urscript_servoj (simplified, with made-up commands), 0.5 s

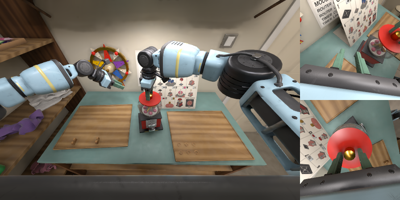R joints 112 3 -102 64 103 -84 166, 536 3 260, 1 -1 -100, -96 29 -2, 42. L joints 102 44 -95 80 115 -45 -35, 621 178 265, 36 -61 -70, -87 -50 -1, 30. Torso joints 499. Base. Head 0 44. Camera 120 0 627, 72 0 -70, 0 -100 0
right: servoj([1.9568, 0.0571, -1.7859, 1.1162, 1.8010, -1.4687, 2.8945])
right: rq_move(158)
left: servoj([1.7789, 0.7647, -1.6545, 1.3924, 2.0019, -0.7860, -0.6161])
left: rq_move(185)
set_torso([0.499])
set_base([0.000, 0.000, 0.0000])
set_head([-0.0002, 0.7695])

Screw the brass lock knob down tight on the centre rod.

right: servoj([2.0217, 0.0942, -1.7847, 1.1480, 1.8513, -1.5015, 2.8837])
right: rq_move(105)
left: servoj([1.7817, 0.7640, -1.6551, 1.3939, 2.0002, -0.7860, -0.6131])
